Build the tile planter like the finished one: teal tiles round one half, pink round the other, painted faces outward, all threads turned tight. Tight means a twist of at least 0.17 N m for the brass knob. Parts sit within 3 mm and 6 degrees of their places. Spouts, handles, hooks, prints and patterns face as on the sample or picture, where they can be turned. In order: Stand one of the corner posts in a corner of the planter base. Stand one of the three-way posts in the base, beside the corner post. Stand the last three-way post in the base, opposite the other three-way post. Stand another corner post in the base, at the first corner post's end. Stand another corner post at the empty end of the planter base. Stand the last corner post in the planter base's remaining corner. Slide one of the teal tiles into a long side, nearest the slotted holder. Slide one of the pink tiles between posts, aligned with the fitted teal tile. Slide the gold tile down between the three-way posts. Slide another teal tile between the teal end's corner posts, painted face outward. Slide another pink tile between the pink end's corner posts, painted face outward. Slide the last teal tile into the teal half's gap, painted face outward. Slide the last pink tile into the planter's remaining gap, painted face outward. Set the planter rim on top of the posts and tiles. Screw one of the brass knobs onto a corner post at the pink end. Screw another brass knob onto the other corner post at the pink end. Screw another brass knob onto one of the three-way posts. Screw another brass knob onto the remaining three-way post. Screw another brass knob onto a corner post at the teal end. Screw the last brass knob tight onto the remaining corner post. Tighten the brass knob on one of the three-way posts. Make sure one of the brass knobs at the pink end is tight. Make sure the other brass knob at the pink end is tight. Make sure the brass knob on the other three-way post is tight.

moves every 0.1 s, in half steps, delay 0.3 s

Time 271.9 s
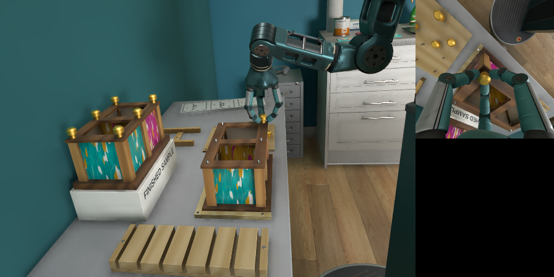C524 R530589487499600500496500400023t500479653i517510652m484509652e595545466

R502500500500382502500t500505500i497498501
R498500500500392502500
R498498502500466502500t500503498i497498498m504498497
R500500500500554500500t500508495i491495494m511494493
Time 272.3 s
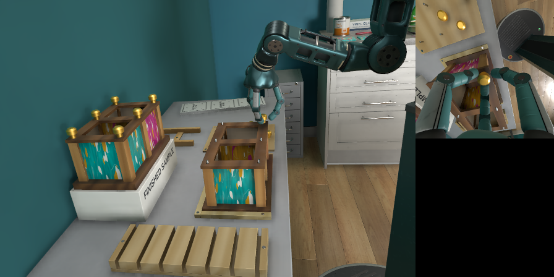C524 R530589487501600500562499421026t500478653i519511652m482510653e603546466

R500500498500604500500t500509495i489494493m513493492
R500498500502616500500t500505498i495497498m507496497
R500496500502618500500t500502500i499499500m502499500
R500496500500608500500t500499501i501501501m499501501
